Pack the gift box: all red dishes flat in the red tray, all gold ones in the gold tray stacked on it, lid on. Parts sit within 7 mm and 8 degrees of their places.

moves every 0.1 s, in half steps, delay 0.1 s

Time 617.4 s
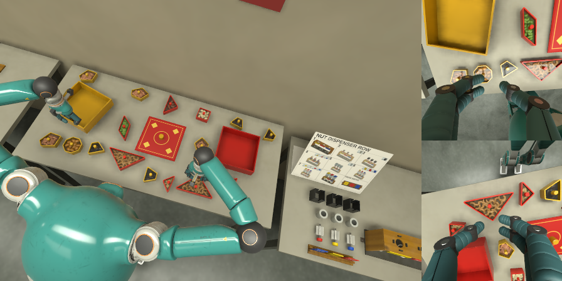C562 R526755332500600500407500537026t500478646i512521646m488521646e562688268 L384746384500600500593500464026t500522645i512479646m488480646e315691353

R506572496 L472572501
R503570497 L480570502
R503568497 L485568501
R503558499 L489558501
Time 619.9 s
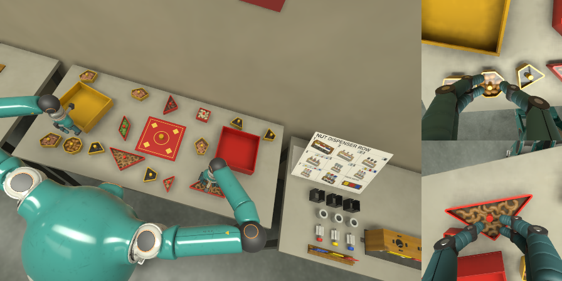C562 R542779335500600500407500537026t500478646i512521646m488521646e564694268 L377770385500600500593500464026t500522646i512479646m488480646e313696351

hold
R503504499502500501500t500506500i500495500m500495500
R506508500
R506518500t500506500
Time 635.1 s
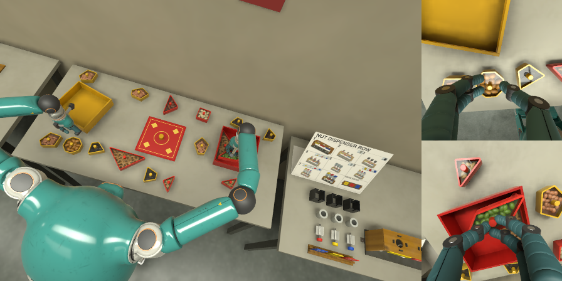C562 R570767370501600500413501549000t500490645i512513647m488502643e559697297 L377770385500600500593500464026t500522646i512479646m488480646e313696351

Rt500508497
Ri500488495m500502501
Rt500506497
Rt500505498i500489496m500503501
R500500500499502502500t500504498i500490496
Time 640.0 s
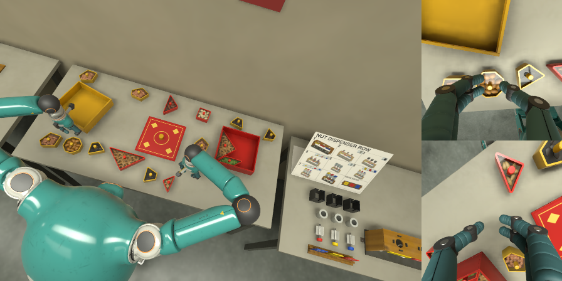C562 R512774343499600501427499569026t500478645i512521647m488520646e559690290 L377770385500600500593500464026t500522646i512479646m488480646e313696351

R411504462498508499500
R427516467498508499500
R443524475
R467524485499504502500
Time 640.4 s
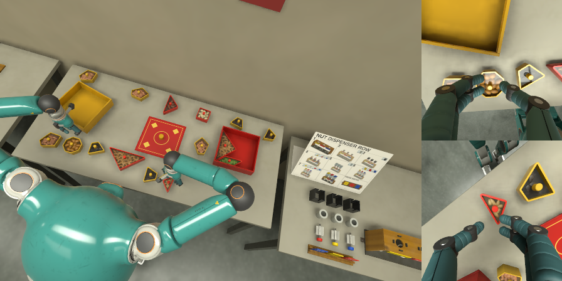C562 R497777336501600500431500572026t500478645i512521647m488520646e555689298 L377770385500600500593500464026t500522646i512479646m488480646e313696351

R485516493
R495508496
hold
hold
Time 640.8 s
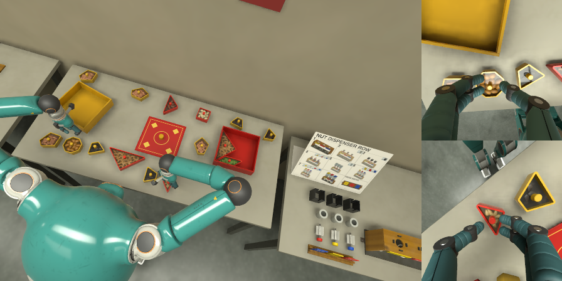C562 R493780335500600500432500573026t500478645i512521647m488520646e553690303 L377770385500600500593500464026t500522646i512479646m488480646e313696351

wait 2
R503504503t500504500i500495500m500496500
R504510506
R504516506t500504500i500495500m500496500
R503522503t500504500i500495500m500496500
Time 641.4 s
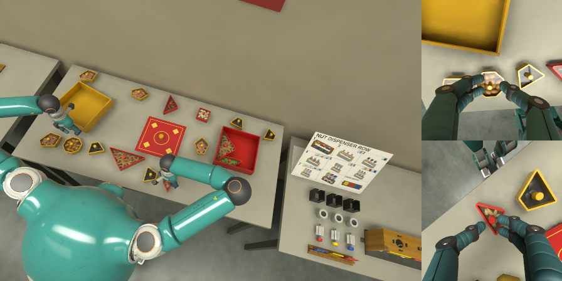C562 R494781336500600500432500573018t500482645i512517647m488517646e554691303 L377770385500600500593500464026t500522646i512479646m488480646e313696351

R501520503t500504500i500495500m500496500
R502514501501500498500t500504500i500495500m500496500
R500508500t500504500i500496500m500496500
Rt500502500i500499500m500499500
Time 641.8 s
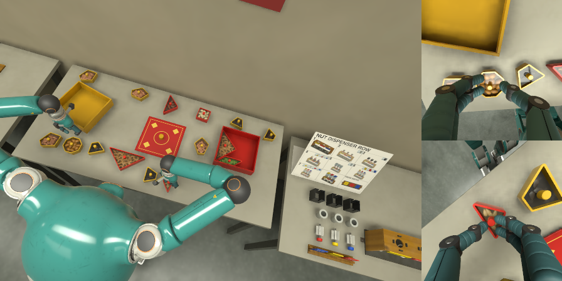C562 R495784336500600500432500573010t500486645i512512647m488513646e553693304 L377770385500600500593500464026t500522646i512479646m488480646e313696351

Rt500509496i500492496m500493497
Rt500519490i500484492m500486493
Rt500523487i500480490m500484492
R500498500t500519490i500480491m500489495
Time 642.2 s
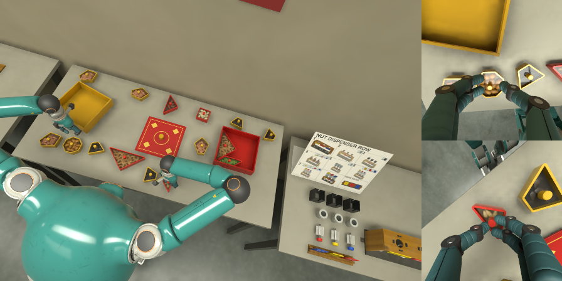C562 R494785336500600500432500573000t500491643i512513646m488501641e553693305 L377770385500600500593500464026t500522646i512479646m488480646e313696351

R502494501i500478490
R506486502500502500500m500496499e498488493
R514464509500508500500t500516492e506478477
R528444516500516500500i500478490m500497499e513474460
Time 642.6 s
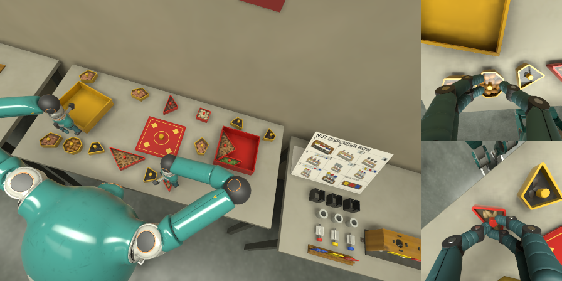C562 R496781337500600500434500575000t500491643i512513647m488499641e554691302 L377770385500600500593500464026t500522646i512479646m488480646e313696351

R554432526500526500500t500515493m500498499e514472444
R575440533500536500500t500514493i500479491e517484442
R589456542500544500500i500480491m500499499e517492449
R596476547500550500500t500512494
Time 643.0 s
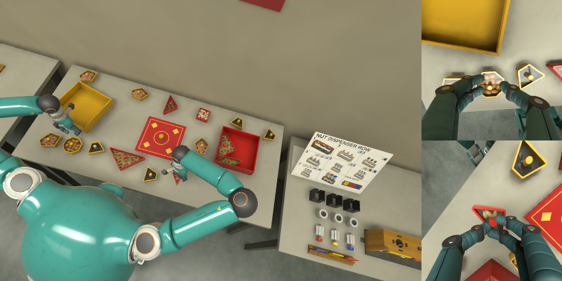C562 R508769342500600500451500587000t500491643i512513647m488499641e557687293 L377770385500600500593500464026t500522646i512479646m488480646e313696351

R600490548499550497500t500512495i500481492m500499500
R599498545499550497500t500511495
R599500545501550498500
R600502548501550498500m500499500
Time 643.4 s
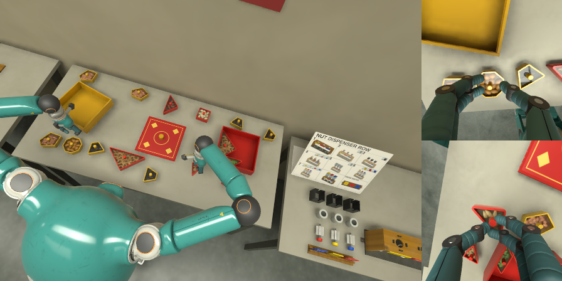C562 R529767352500600499487501599000t500491644i512513647m488500642e559688287 L377770385500600500593500464026t500522646i512479646m488480646e313696351

R598502547501548498500t500510495i500482492m500501500
R598500547501550498500t500509496i500483493e495506522
R598500547501548498500e493506527
R598498547501548498500e490512530
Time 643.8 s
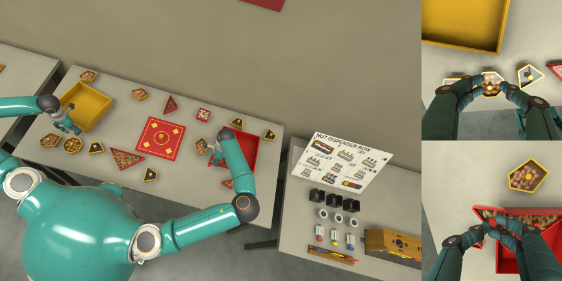C562 R551767362499600499524501597000t500490644i512513647m488501642e559691290 L377770385500600500593500464026t500522646i512479646m488480646e313696351

R597500545501548498500e490518537
R593498544501546496500e486518544
R578502537501540496500
R559498530503530499500
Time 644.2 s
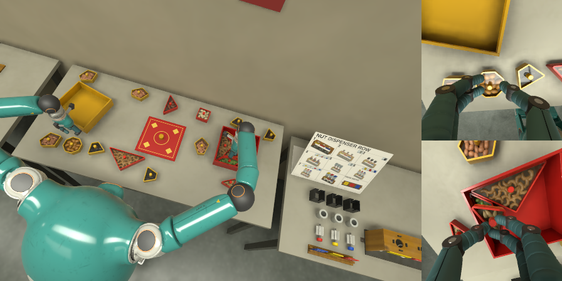C562 R571767372500600499555501583000t500490644i512513647m488501642e557695299 L377770385500600500593500464026t500522646i512479646m488480646e313696351

R538500519501518498500
R518502508501508498500
R506502502501504498500
R502500501
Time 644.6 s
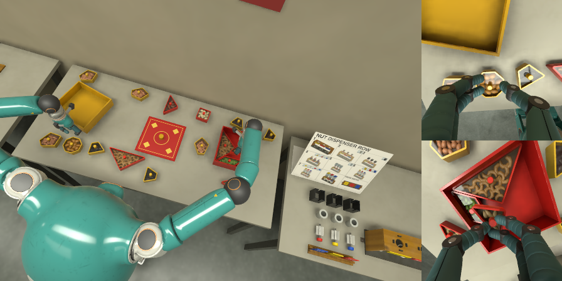C562 R578767375500600500565500576000t500490644i512513647m488501642e555698305 L377770385500600500593500464026t500522646i512479646m488480646e313696351

hold
hold
hold
R501502498504506499500
R499504496509514499500
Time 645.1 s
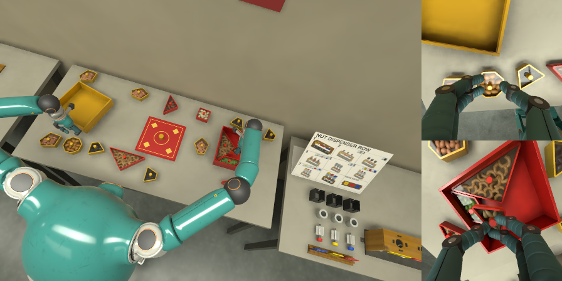C562 R578767375500600500566500575000t500490644i512513647m488501642e555698305 L377770385500600500593500464026t500522646i512479646m488480646e313696351

R500506494511518499500
R502508494511516499500
R501516496506510500500
R500524500t500508496i500482492
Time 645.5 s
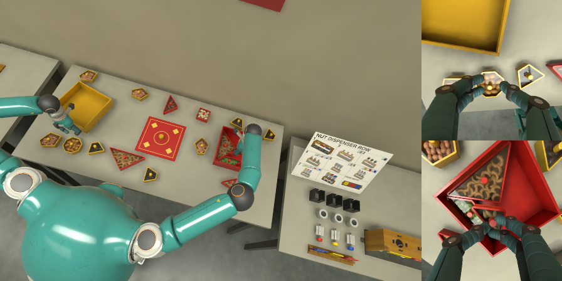C562 R578770374502600508574494567000t500490644i512513647m488501642e558698299 L377770385500600500593500464026t500522646i512479646m488480646e313696351

R499526502
R500522500
R500522500
R500524500t500510496i500482492
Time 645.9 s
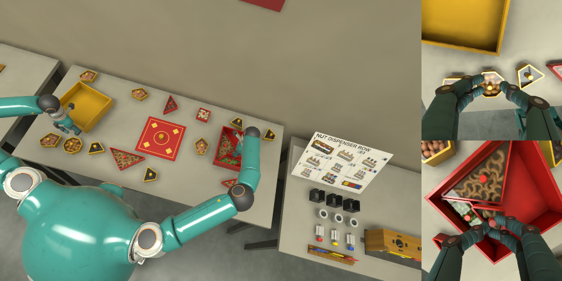C562 R579774374502600508575494566000t500490644i512512647m488501642e558699299 L377770385500600500593500464026t500522646i512479646m488480646e313696351

R498524499
R496526499e499504504
R496524501
R496518501
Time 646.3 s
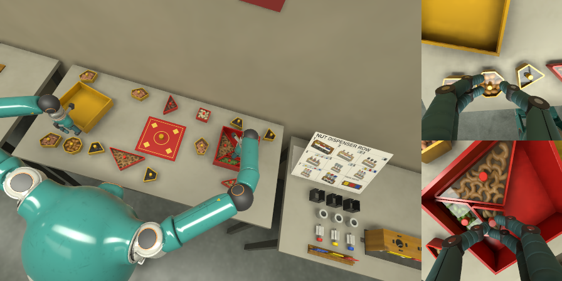C562 R578780374501600508574494566000t500490644i512512647m488501642e558701301 L377770385500600500593500464026t500522646i512479646m488480646e313696351

R498516499
R498510499
R501508498t500509496
R500504500
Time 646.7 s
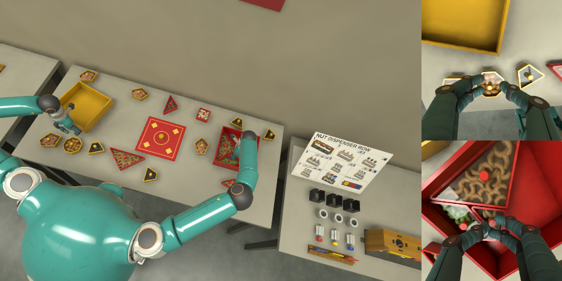C562 R578783374501600508574494566000t500490644i512512647m488501642e558702301 L377770385500600500593500464026t500522646i512479646m488480646e313696351

R500502500i500483492
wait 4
R500502500t500505498i500491496
R500504500t500499500i500499500
R500502500t500498500i500501500m500502500
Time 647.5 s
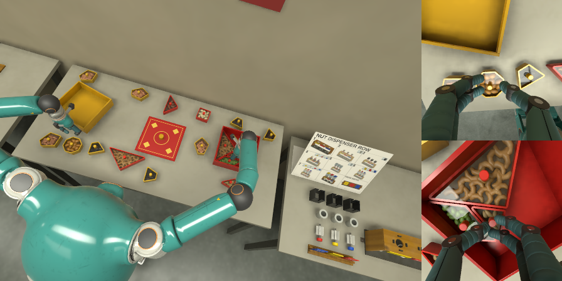C562 R578783374501600508574494566000t500490644i512513647m488501642e558703301 L377770385500600500593500464026t500522646i512479646m488480646e313696351

R500498500t500497500i500502500m500503500
R500492500t500496500i500503499m500505500
R500484500t500491500i500507499m500512502
R500468494500502500500t500492501m500514504
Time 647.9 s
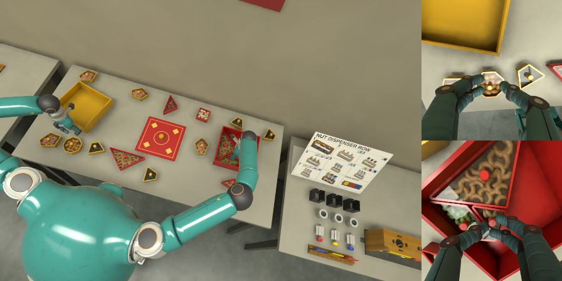C562 R578783374501600508574494566006t500487644i512515647m488503642e558702301 L377770385500600500593500464026t500522646i512479646m488480646e313696351

R497458484500504500500m500512504
R493462464499508502500t500497501m500508503
R488478441495514503500m500505501e513470447
R487490420495518503500e518472432
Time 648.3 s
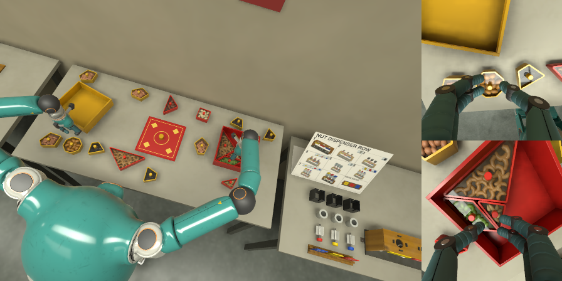C562 R577775370501600508576494564023t500479645i512521646m488517646e560698295 L377770385500600500593500464026t500522646i512479646m488480646e313696351

R483498406495522503500
R482502397495524503500
R482506403493522502500
R484516421493518502500
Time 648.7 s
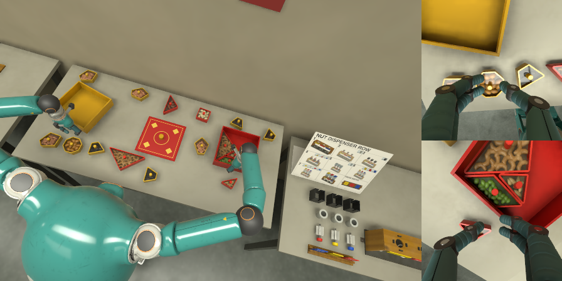C562 R573774351501600504586497552026t500478645i512521646m488520646e563694278 L377770385500600500593500464026t500522646i512479646m488480646e313696351

R489524439495514503500
R494524462497508501500
R497516482497504501500
R497508495m500501500
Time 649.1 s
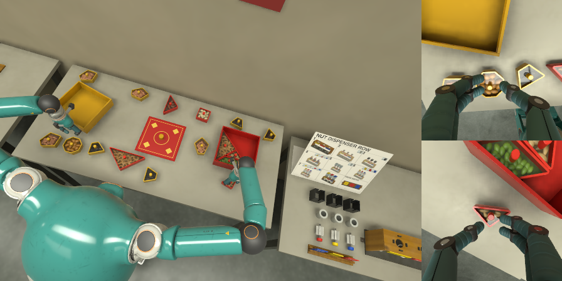C562 R570779337500600501591499542026t500478645i512521646m488520646e565695266 L377770385500600500593500464026t500522646i512479646m488480646e313696351

hold
R500500500
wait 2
R501504503t500504500i500497500m500497500
R501510504t500505500i500496500m500496500
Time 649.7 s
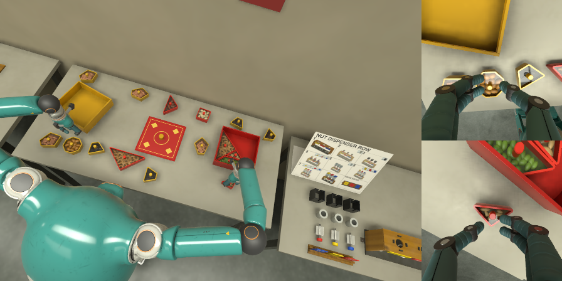C562 R570779336500600500591500542026t500478645i512521646m488521646e565695267 L377770385500600500593500464026t500522646i512479646m488480646e313696351

R501518504t500505500i500496500
R499522504t500505500i500496500m500496500
R499520502t500505500i500496500m500496500
R500514500t500505500i500496500m500496500
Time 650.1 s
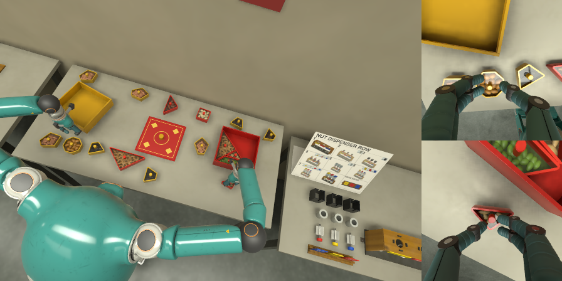C562 R570783337500600500591500542016t500484645i512517646m488517646e565696269 L377770385500600500593500464026t500522646i512479646m488480646e313696351

R500508500t500504500i500496500m500496500
Ri500496500m500496500e497492501
Rt500499500i500501500m500496500
Rt500510496i500493497m500495498
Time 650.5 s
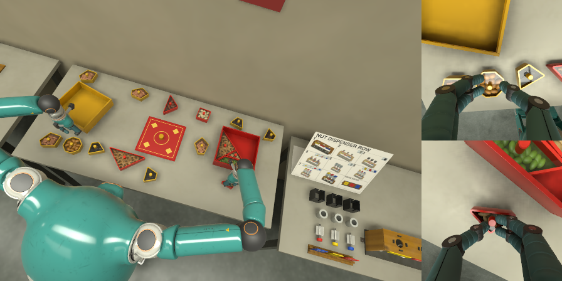C562 R570784337500600500591500542008t500488646i512514647m488512646e565696269 L377770385500600500593500464026t500522646i512479646m488480646e313696351

Rt500519491i500486494m500489495
Rt500522488i500482492m500487493
R500492500t500517491i500483493m500491496
R500482500t500515493i500483494m500496499
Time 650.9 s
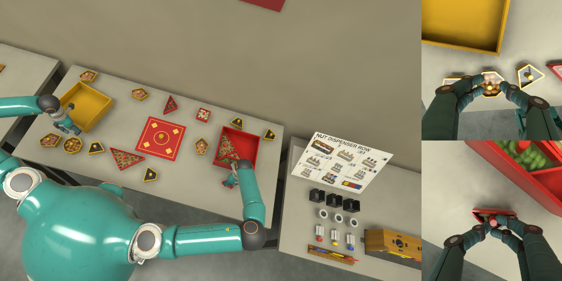C562 R570785337500600500591500542000t500493644i512515646m488502642e565696269 L377770385500600500593500464026t500522646i512479646m488480646e313696351

R501460503t500513494i500482493m500498500
R501438503t500512494i500482493m500499500
R500428500t500510495i500485495m500500499
R498430499t500508496i500487495m500501500
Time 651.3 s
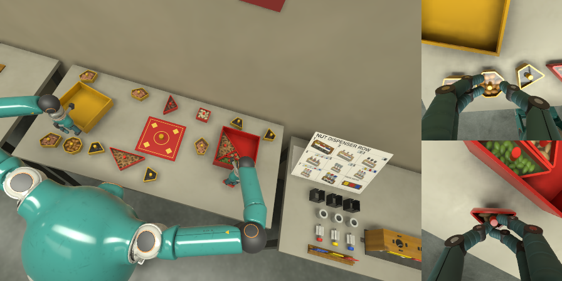C562 R571774338500600500591500542000t500493644i512515647m488502642e564694266 L377770385500600500593500464026t500522646i512479646m488480646e313696351

R500450500t500507497m500502501
R500474500t500506497i500486495
R499490502
Rt500506497
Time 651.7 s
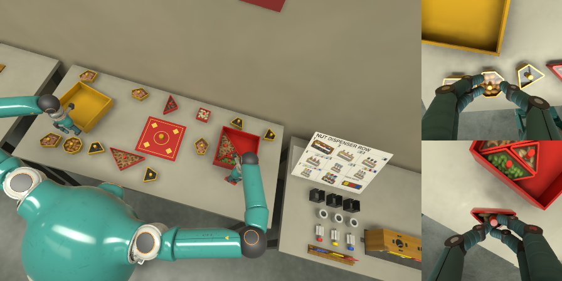C562 R570766337500600500591500542000t500493644i512516647m488504643e564693264 L377770385500600500593500464026t500522646i512479646m488480646e313696351

Ri500487495m500501500
Ri500488495
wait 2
Rt500508497i500487495 B501500504
Rm500499500 B504500515
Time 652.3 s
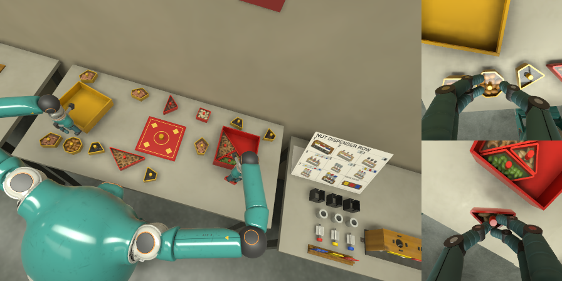C562 R570765338500600500591500542001t500492645i512515647m488504643e564692265 L377770385500600500593500464026t500522646i512479646m488480646e313696351

Ri500486495 B509499532
B514499548
Ri500488495 B518499559
Rt500507497i500489496m500501501 B520499566
